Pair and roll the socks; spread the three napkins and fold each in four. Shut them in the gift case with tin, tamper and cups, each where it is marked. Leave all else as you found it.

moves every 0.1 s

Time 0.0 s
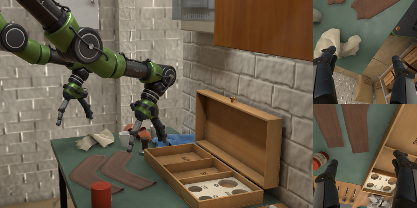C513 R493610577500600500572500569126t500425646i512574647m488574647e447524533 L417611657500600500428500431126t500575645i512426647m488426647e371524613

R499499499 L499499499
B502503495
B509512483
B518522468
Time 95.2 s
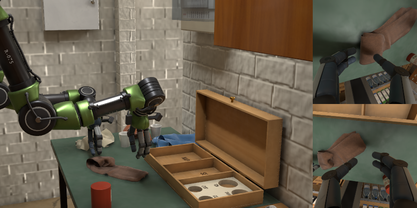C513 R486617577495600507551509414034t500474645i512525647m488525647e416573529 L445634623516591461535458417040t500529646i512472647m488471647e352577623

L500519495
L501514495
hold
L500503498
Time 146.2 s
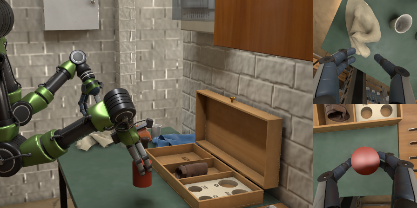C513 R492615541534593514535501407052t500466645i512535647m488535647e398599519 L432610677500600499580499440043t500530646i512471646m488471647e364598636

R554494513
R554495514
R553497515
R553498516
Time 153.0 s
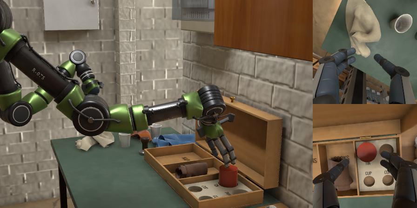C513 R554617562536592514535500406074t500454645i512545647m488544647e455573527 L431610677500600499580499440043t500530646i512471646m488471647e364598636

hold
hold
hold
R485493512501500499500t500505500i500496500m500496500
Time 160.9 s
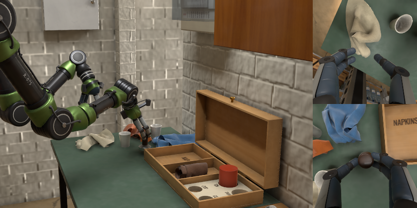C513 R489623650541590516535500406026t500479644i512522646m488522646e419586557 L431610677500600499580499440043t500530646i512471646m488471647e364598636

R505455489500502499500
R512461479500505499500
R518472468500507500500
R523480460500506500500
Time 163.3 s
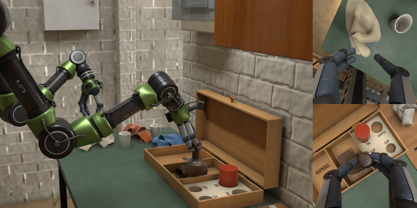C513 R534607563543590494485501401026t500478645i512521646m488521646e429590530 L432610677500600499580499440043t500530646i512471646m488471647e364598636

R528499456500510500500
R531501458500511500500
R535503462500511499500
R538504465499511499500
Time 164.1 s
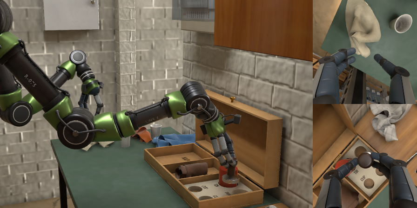C513 R560614542540590483460500408026t500478645i512521646m488521646e445581525 L432610677500600499580499440043t500530646i512471646m488471647e364598636

R527527507500503499500
R519523508
R510514505
R503506503
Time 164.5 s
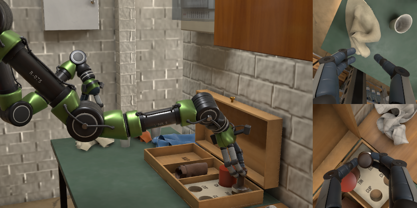C513 R566622544540590482459500409026t500478645i512521646m488521646e451577527 L432610677500600499580499440043t500530646i512471646m488471647e364598636

hold
Rt500519493
hold
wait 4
R499499501
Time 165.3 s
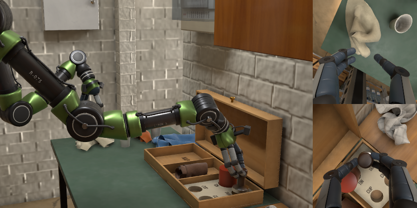C513 R566622544540590482459501409026t500478645i512521646m488521646e451577527 L432610677500600499580499440043t500530646i512471646m488471647e364598636

hold
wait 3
R498499499
R498501499
R498503499
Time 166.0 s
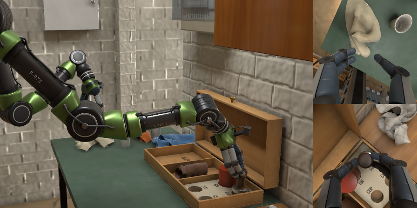C513 R566622544540590482459501409026t500478645i512521646m488521646e451577527 L432610677500600499580499440043t500530646i512471646m488471647e364598636

R498504499
R498504499
R499504500
R499504500
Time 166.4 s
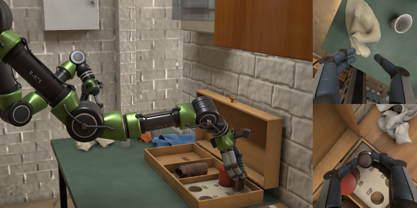C513 R566624544540590482459501409026t500478645i512521646m488521646e450577527 L432610677500600499580499440043t500530646i512471646m488471647e364598636

R499504500
R498505500
R498506499
R499506499
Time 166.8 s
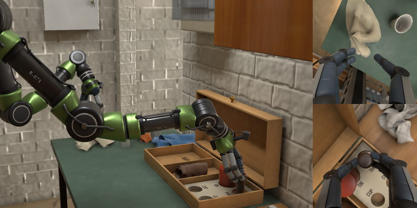C513 R566626544540590482459500409026t500478645i512521646m488521646e450577527 L431610677500600499580499440043t500530646i512471646m488471647e364598636

R499504499
R498503499
R498502500
hold
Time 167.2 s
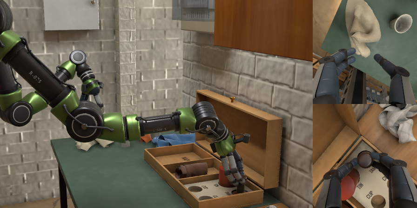C513 R566628544540590483459501409026t500478645i512521646m488521646e450577527 L432610677500600499580499440043t500530646i512471646m488471647e364598636

hold
hold
R499499499t500514495i500489497m500489497
Rt500505499i500496499m500496499
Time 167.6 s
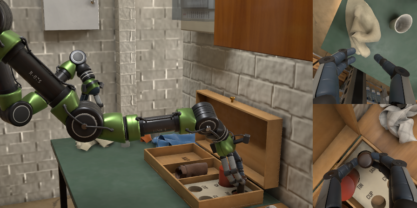C513 R566628544540590483459501409026t500478645i512522646m488521646e450577527 L432610677500600499580499440043t500530646i512471646m488471647e364598636

Rt500499500i500501500m500501500
Rt500498500i500502500m500502500
Rt500497500i500503500m500503500
Rt500496500i500504500m500504500
Rt500492500i500507500m500507500
Rt500494500
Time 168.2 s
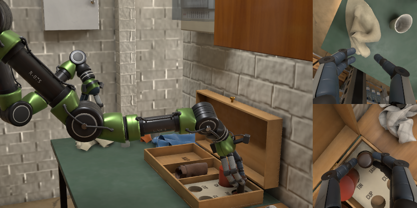C513 R566628544540590482459501409037t500472645i512527646m488526646e450577527 L432610677500600499580499440043t500530646i512471646m488471647e364598636

hold
Rm500502500
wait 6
R499498500
R497490500 L498500501
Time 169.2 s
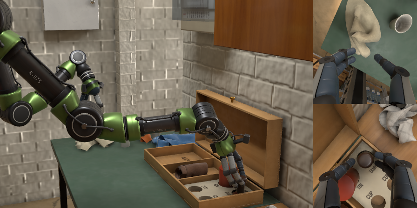C513 R566628544540590482459500409045t500468645i512531646m488530646e450577527 L432610677500600499580499440043t500530646i512471646m488471647e364598636

R495480500 L498500504
R488467501500498500500 L496500509500498500500
R482462503500496500500 L494500513500497500500
R484470503 L494500512
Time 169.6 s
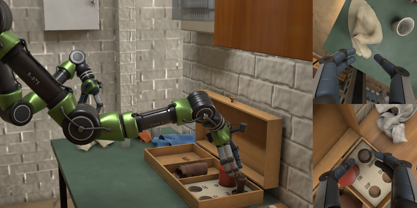C513 R562618545541590484462501408045t500468645i512531646m488530646e448579527 L430610680500600499581499442043t500530646i512471646m488471647e364598636

R490483502
R496494500
hold
hold
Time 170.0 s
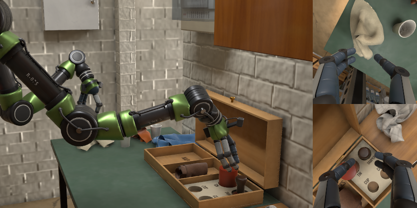C513 R561616545541590484462501407045t500468645i512531646m488530646e447580527 L430610681500600499581499442043t500530646i512471646m488471647e364597637

hold
R484493510500495500500t500491500i500509500m500509500 L496499509500496500500
R468489520500490500500t500485500i500515500m500516500 L493499518501492500500
R457488530500488500500t500486500m500514500 L491499525501490500500
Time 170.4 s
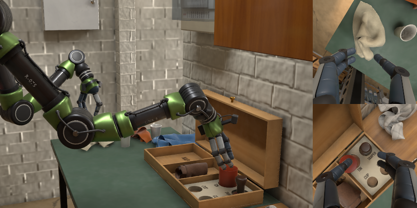C513 R555614549542590487469501405065t500458645i512540646m488540647e444582527 L429610685500600500585500447043t500530646i512471646m488471647e364597638

R454489534500488500500i500509500 L491499526501490500500
R455492537500488500500 L492500525500491500500
R457495539500488501500 L493500522500491500500
R459498541500488502500 L494500520500493500500
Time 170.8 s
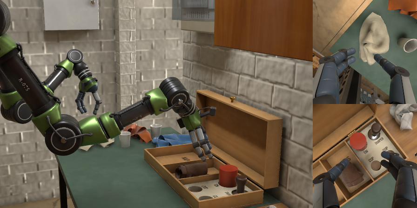C513 R541611562543590492482500402075t500453645i512546646m488545646e434588529 L426610693500600500590500456043t500530646i512471646m488471647e364597641

R461499542500489502500 L495499517501494500500
R462499544500489503500 L495499516501496500500
R463499545500490503500 L495499515500496500500
R464499546500490503500 L495499514500497500500
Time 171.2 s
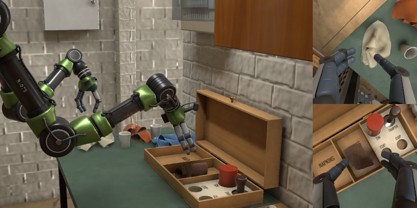C513 R528611577541591497495500400075t500453645i512546646m488545646e428590533 L425610699500600500592500461043t500530646i512471646m488471647e365596643

R465500546500490503500 L495499513500497500500
R466500546500490503500 L496500512500497500500
R467500547500490503500 L496500511500496500500
R467500547500490503500 L496500510501496500500
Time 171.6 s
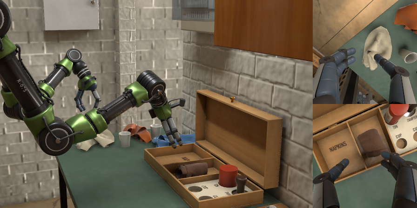C513 R517611594539592502506499400075t500453645i512546646m488545646e425591537 L424611703500600500593500465043t500530646i512471646m488471647e365595646

R467500548500490503500 L496499510501497500500
R468500548500490503500 L496499509501497500500
R468500548500490503500 L497499509500497500500
R468501548500490503500 L497500509500497500500
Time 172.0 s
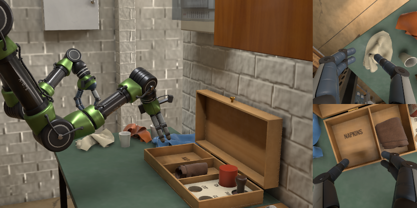C513 R506612610535594505518499402075t500453645i512546646m488545646e423590543 L423611707500600500595500468043t500530646i512471646m488471647e366595647

R469500548501490503500 L497499508500497500500
R469500548501490503500 L497499508500496500500
R469500547501490503500 L497499507500496500500
R468501547500490502500 L497500506
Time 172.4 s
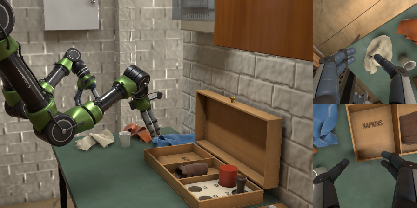C513 R495612627531595509529500404075t500453645i512546646m488545646e423588549 L422611710500600500596500472043t500530646i512471646m488471647e366595649

R468501547500491502500 L497500506501497500500
R468502548 L498500506
R468503548 L498499506500498500500
R468505548 L498499506
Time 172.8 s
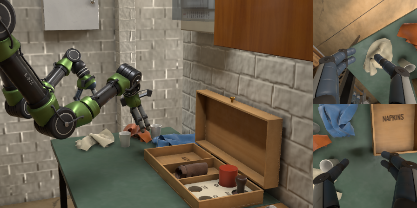C513 R485613644529595510535500406075t500453645i512546646m488545646e422586557 L421611712500600500597500474043t500530646i512471646m488471647e366594650

R468507547 L498499505500499500500
R469509547 L498500505
R469510547 L498500504501498500500
R469511547 L499499504
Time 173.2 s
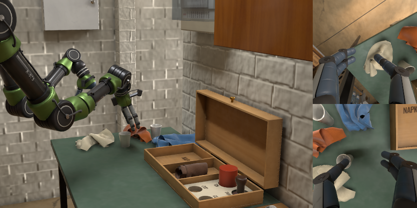C513 R475617661529595510535500406075t500453645i512546646m488545646e419582565 L421611714500600500597500476043t500530646i512471646m488471647e366594651

R470511545 L499499503
R474509539 L499499502500499500500
R480507530 L499500501
R488504518
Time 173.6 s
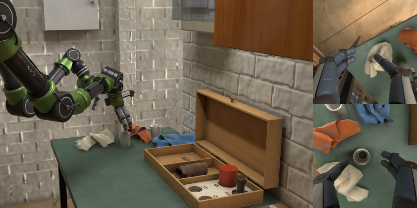C513 R466620674529595510535500406075t500453645i512546646m488545646e418577574 L421612716500600500597500477043t500530646i512471646m488471647e366594651

hold
hold
hold
hold
hold
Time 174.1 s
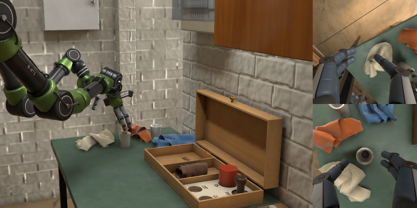C513 R466621675529595511535500406075t500453645i512546646m488545646e417576575 L421612716500600500597500477043t500530646i512471646m488471647e366594651

hold
hold
R500499498
hold
hold
R499499498
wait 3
R500508499
R500517500
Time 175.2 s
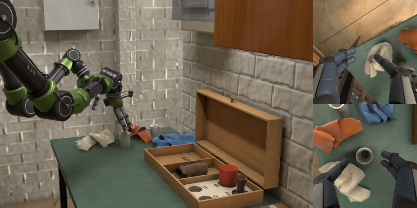C513 R466621675529595511535500406075t500453645i512546646m488545646e417576575 L421612716500600500597500477043t500530646i512471646m488471647e366594651

R501524500
R501526500
R501523500
R501518499
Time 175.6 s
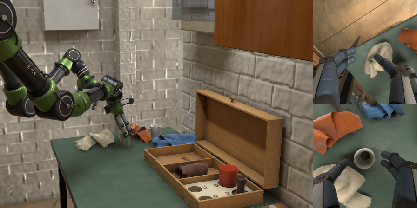C513 R466630675529595511535500406075t500453645i512546646m488545646e417576575 L421612716500600500597500477043t500530646i512471646m488471647e366594651

R500511499
hold
hold
hold
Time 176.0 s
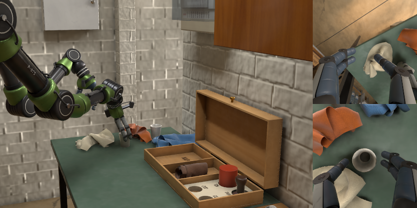C513 R466633675529595511535500406075t500453645i512546646m488545646e417576575 L421612716500600500597500477043t500530646i512471646m488471647e366594651

hold
Rt500509500i500491500m500491500
Rt500512500i500488500m500488500
Rt500512500i500488500m500488500
Rt500512500i500488500m500488500
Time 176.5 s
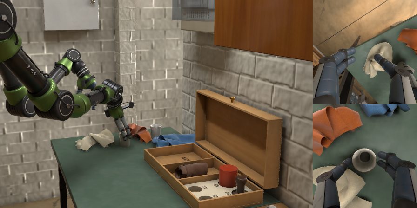C513 R466633675529595511535500406055t500463645i512536646m488536647e417576575 L421612716500600500597500477043t500530646i512471646m488471647e366594651

Rt500502500i500499500m500499500
Rt500505499i500496499m500496499
Rt500510498i500492499m500493499
Rt500514497i500489498m500489498
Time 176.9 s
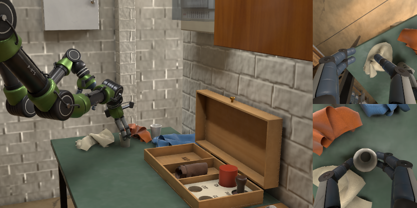C513 R466633675529595511535500406045t500469645i512532646m488530646e417576575 L421612716500600500597500477043t500530646i512471646m488471647e366594651

hold
Rt500513497i500488498m500490498
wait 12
R500489498
R501479496
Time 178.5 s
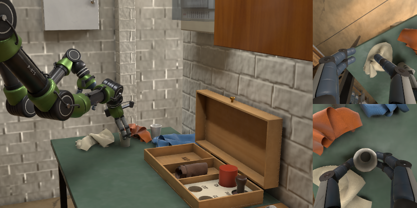C513 R467631675529595511535500406043t500470645i512531646m488529646e417576575 L421612716500600500597500477043t500530646i512471646m488471647e366594651

R503467490
R506461481
R512466468
R517475457
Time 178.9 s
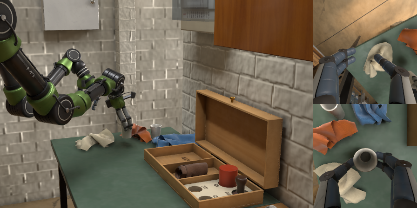C513 R469620668529595511535500406043t500470645i512531646m488529646e418579571 L421612716500600500597500477043t500530646i512471646m488471647e366594651

R521485450
R522490447
R523493446
R522495447
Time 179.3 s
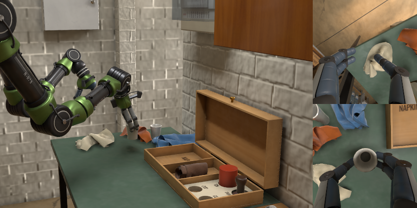C513 R477617651529595512535501406043t500470645i512531646m488529646e418585561 L421612716500600500597500477043t500530646i512471646m488471647e366594651

R523495447
R523496447
R523496446
R523497446
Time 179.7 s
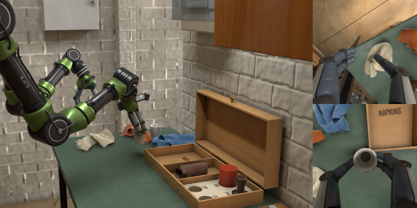C513 R485616633529595512535501406043t500470645i512531646m488529646e418589551 L421612716500600500597500477043t500530646i512471646m488471647e366594652

R523496446
R523496447
R523496447
R524496448
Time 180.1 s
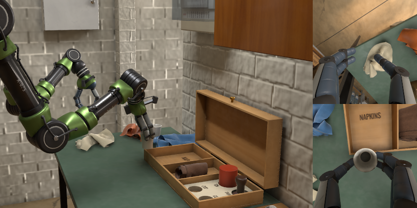C513 R493615616529595512535501406043t500470645i512531646m488529646e419592543 L421612716500600500597500477043t500530646i512471646m488471647e366594652

R524497447
R524497447
R525497447
R525497448
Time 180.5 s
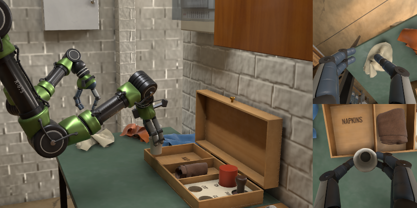C513 R501614598529595512535501406043t500470645i512531646m488529646e420593537 L421612716500600500597500477043t500530646i512471646m488471647e366594652

R525497448
R525497448
R526497448
R526497448
